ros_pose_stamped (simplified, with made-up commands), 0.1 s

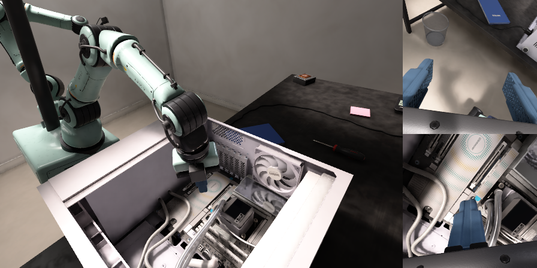R -4 -687 154, 13 3 -99, 73 -67 8, 0. L 251 45 314, 35 -74 -57, -86 -50 12, 94. Camera -254 -956 570, 57 58 -58, 68 -73 -8
right_pose: {position: {x: -0.0043, y: -0.6865, z: 0.1539}, orientation: {x: 0.913, y: 0.403, z: 0.067, w: 0.014}}
right_gripper: {position: 0.0000}
left_pose: {position: {x: 0.2509, y: 0.0448, z: 0.3138}, orientation: {x: 0.781, y: -0.419, z: 0.372, w: 0.276}}
left_gripper: {position: 0.0940}

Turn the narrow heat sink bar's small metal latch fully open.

right_pose: {position: {x: -0.0097, y: -0.6886, z: 0.1380}, orientation: {x: 0.872, y: 0.489, z: 0.030, w: -0.012}}
